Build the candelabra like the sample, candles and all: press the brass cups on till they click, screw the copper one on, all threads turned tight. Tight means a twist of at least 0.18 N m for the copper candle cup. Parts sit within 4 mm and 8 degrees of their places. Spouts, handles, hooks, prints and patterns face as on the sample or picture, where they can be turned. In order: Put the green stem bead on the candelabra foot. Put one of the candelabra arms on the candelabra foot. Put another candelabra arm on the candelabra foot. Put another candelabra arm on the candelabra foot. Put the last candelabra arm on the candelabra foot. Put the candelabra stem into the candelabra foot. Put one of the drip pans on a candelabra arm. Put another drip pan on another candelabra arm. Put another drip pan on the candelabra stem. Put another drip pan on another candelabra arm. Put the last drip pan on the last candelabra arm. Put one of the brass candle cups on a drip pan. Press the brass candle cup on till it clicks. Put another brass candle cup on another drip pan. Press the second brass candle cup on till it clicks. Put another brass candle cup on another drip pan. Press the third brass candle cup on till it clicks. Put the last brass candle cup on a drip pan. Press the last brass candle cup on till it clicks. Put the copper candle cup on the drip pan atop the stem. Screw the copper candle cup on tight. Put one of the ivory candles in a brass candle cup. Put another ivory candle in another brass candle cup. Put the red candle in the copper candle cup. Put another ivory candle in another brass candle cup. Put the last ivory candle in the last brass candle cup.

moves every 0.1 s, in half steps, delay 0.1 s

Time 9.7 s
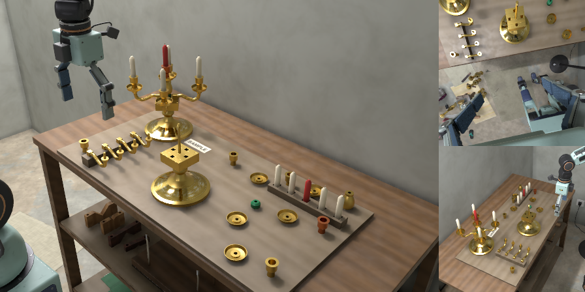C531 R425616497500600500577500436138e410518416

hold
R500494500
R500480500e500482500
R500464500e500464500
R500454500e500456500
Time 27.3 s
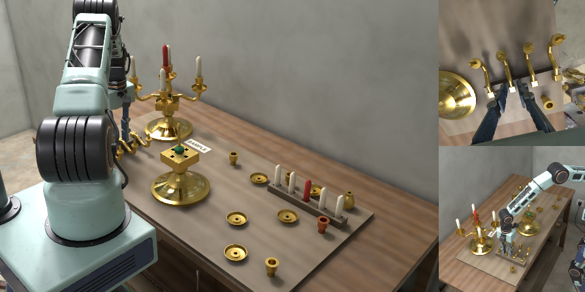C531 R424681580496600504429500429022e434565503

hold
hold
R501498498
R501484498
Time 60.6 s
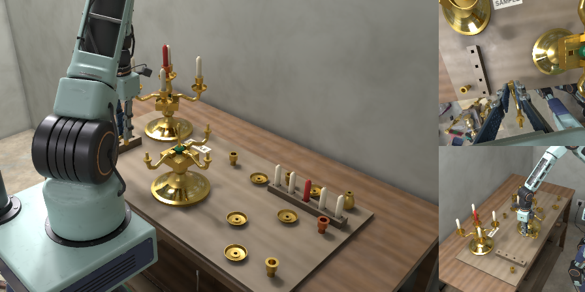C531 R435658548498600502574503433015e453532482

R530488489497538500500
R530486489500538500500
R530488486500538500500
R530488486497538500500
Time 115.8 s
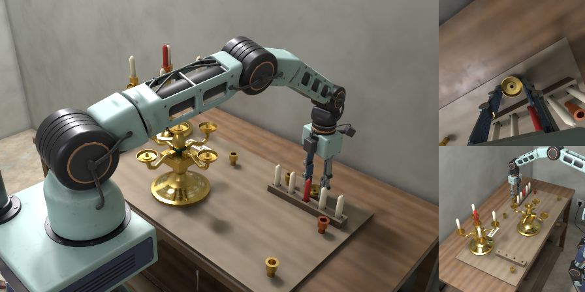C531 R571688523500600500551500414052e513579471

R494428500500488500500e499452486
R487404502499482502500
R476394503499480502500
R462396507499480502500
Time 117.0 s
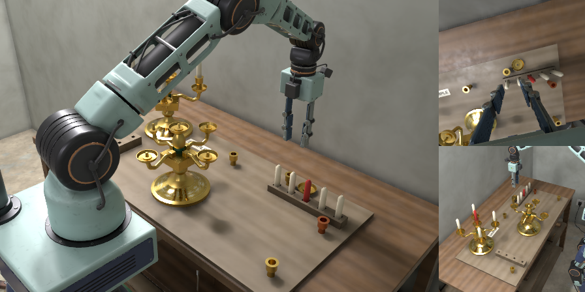C531 R554650527500600499572499431043e502547465

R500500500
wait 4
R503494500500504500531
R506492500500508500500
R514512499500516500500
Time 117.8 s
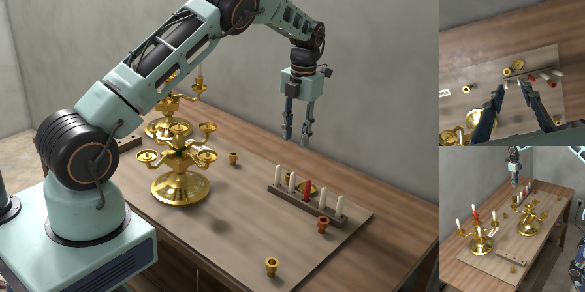C531 R554649527500600499572499430044e502547465

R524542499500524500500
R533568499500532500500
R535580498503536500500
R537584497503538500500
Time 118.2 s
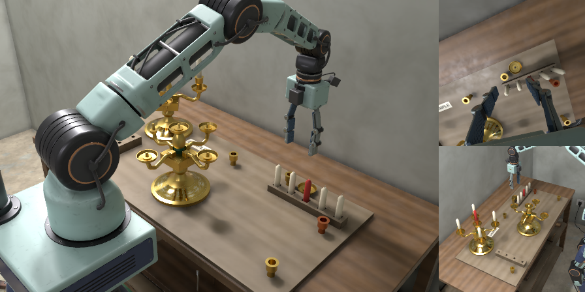C531 R558657527500600499559499419074e504553467

R534584497501538498500
R523578498501534498500
R511568499501530498500
R506544500501518498500
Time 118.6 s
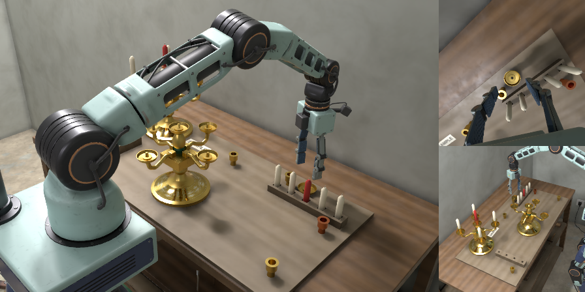C531 R565675526499600500534500406074e509567471

R502526501500508500500
hold
hold
R500500500
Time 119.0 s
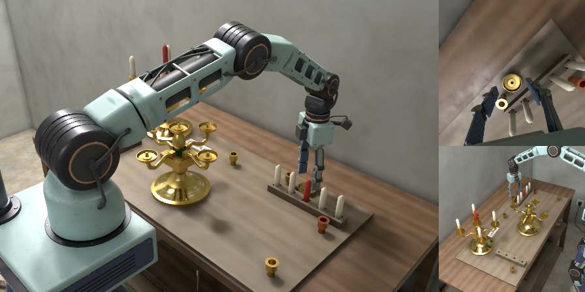C531 R566681526499600500526500403074e510571472

hold
hold
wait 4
R502500501
hold
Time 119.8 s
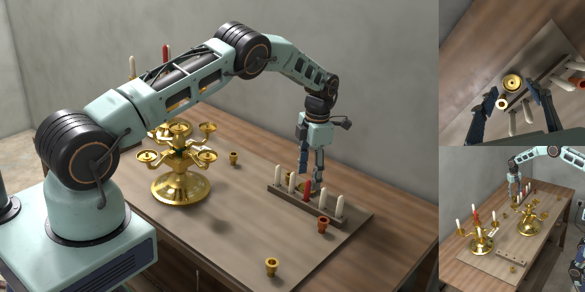C531 R566681526500600500526500403074e510571472

hold
hold
R501516498
R501534498
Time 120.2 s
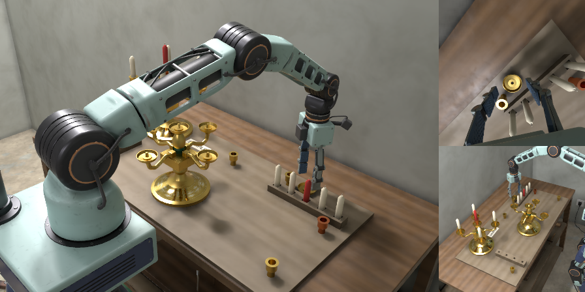C531 R566682526500600500526500403074e510572472

R501538498
R500526500
R498512499
hold
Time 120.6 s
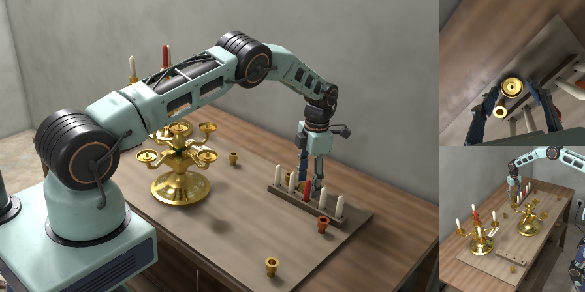C531 R566688526499600500526500403074e510576473

R500502500
hold
R500500500500500500469
hold
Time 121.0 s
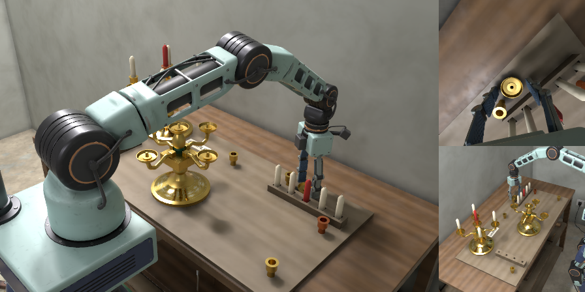C531 R566689526500600500526500403073e510577473

hold
hold
hold
hold
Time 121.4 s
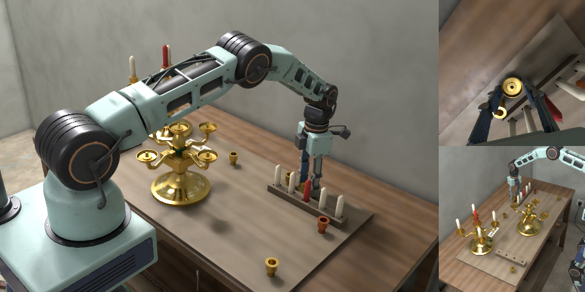C531 R566688526500600500526500403053e510576473

hold
hold
R500492500500498500500
R500474500500496500500
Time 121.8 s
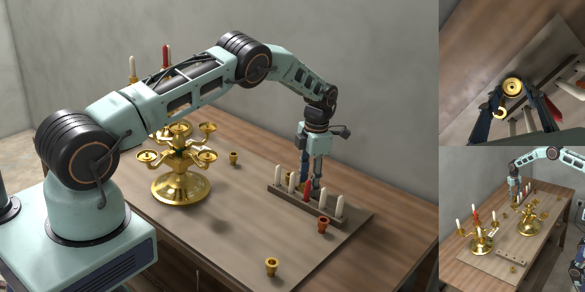C531 R566688526500600500526500403053e510576473

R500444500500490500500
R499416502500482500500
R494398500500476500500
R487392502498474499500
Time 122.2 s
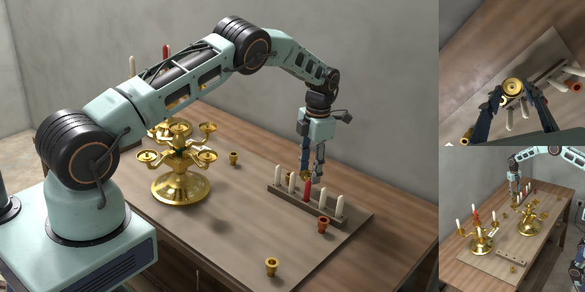C531 R566675526500600501536500407053e509568472

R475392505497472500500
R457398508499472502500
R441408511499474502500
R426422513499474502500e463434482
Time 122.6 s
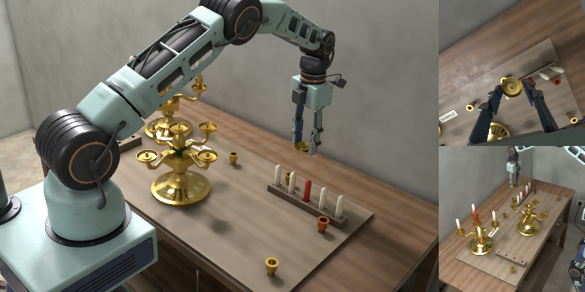C531 R559652527501600500554500416053e504553468

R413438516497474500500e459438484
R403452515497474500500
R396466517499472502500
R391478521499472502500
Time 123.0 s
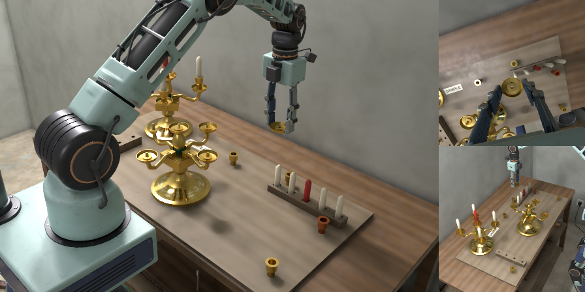C531 R540639531501600499570499428054e494538465

R391486521499474502500
R390488519499474502500
R392486519499474502500
R394486518499472502500
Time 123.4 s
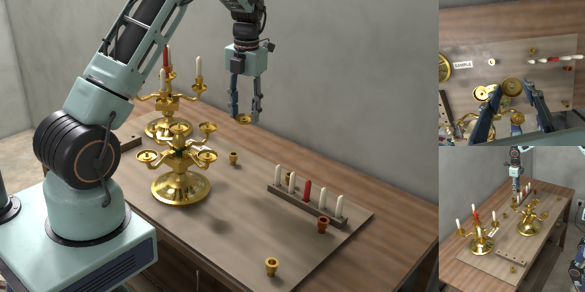C531 R516636536501600499583498444053e484530464

R392488519499472502500
R390488519499474502500
R387488520499474502500
R391490518499474502500
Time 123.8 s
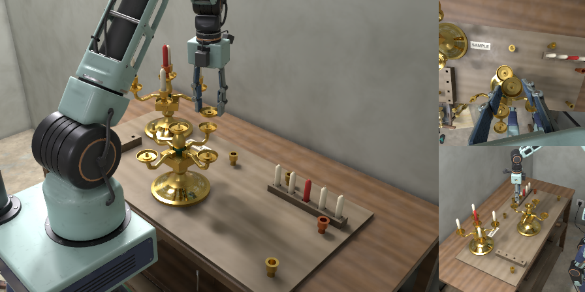C531 R492633540501600498592498462053e475525465

R392488519500472500500
R392488519500472500500
R394498518499474502500
R405514517499476502500
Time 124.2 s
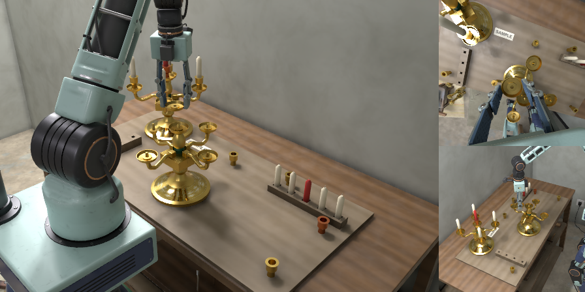C531 R469631545502600498598498482053e467523467

R426536513499478502500
R457556508499480502500e501524530
R481554504500486503500e509522523
R494536500502492501500e508514512
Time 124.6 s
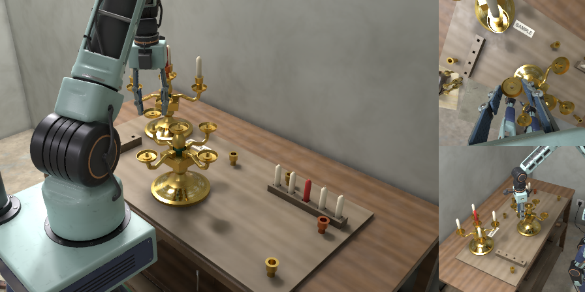C531 R455640547502600497600498498053e463527473

R498516499
hold
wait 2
R500500500
hold
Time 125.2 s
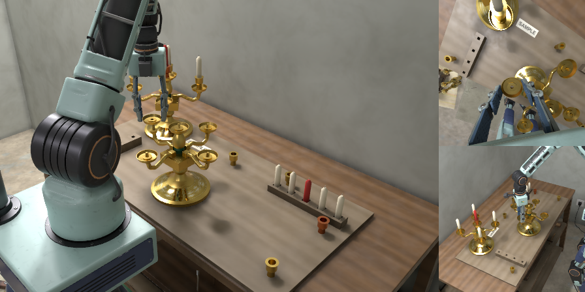C531 R455643547502600498600498500053e464528475

hold
R502506501
R504510501498500499500
R504514501
R500514500
hold
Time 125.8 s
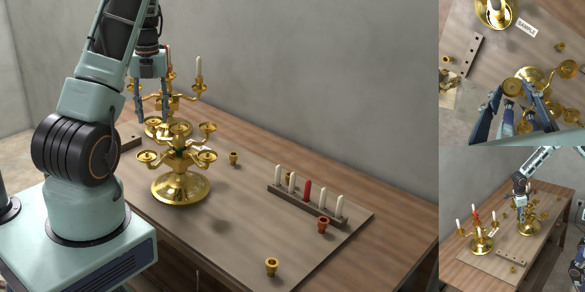C531 R456645548502600497600498500053e465530476

hold
R500500500
hold
R500502500
R500510500
